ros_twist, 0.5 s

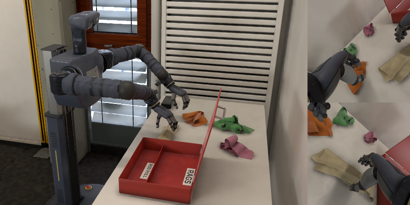R 499 107 865, 2 1 -100, 100 4 2, 82, tips 15 -2 125, 21 95 126, 4 95 125, -12 96 121, -28 96 106. L 524 305 909, 15 -5 -99, -97 16 -16, 30, tips 15 -24 124, 21 -69 125, 4 -69 125, -12 -70 122, -28 -71 110. Base. Camera 1031 -1624 1747, -31 87 -38, 94 33 0

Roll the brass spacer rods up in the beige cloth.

right_twist: {linear: {x: -0.003, y: 0.019, z: -0.007}, angular: {x: 0.00, y: 0.00, z: -0.05}}
right_gripper: {position: 0.082}
right_thumb: {thumb_x: 0.000, thumb_y: 0.000, thumb_z: 0.000}
right_index: {index_x: 0.000, index_y: 0.000, index_z: 0.000}
right_middle: {middle_x: 0.000, middle_y: 0.000, middle_z: 0.000}
right_ring: {ring_x: 0.000, ring_y: 0.000, ring_z: 0.000}
right_little: {little_x: -0.001, little_y: 0.002, little_z: -0.001}
left_twist: {linear: {x: 0.006, y: 0.031, z: 0.007}, angular: {x: 0.03, y: -0.03, z: 0.08}}
left_gripper: {position: 0.029}
left_thumb: {thumb_x: 0.000, thumb_y: 0.000, thumb_z: 0.000}
left_index: {index_x: 0.000, index_y: 0.000, index_z: 0.000}
left_middle: {middle_x: 0.000, middle_y: 0.000, middle_z: 0.000}
left_ring: {ring_x: 0.000, ring_y: 0.000, ring_z: 0.000}
left_little: {little_x: 0.000, little_y: 0.000, little_z: 0.000}
cmd_vel: {linear: {x: 0.000, y: 0.000}, angular: {z: 0.000}}
